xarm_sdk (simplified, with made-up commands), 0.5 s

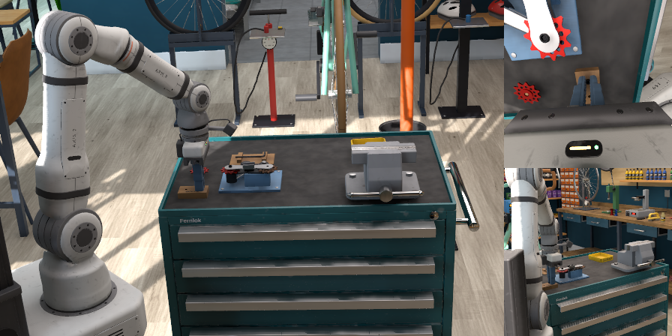R 434 35 28, 0 0 -100, -72 -70 0, 7. Base. Camera -640 -1465 856, 58 71 -40, 75 -66 -6
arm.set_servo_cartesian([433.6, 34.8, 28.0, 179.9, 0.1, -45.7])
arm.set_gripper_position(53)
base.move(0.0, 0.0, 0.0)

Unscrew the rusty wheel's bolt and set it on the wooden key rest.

arm.set_servo_cartesian([433.5, 34.7, 30.3, 179.9, 0.2, -45.7])
arm.set_gripper_position(170)
base.move(0.3, 0.0, 0.0)
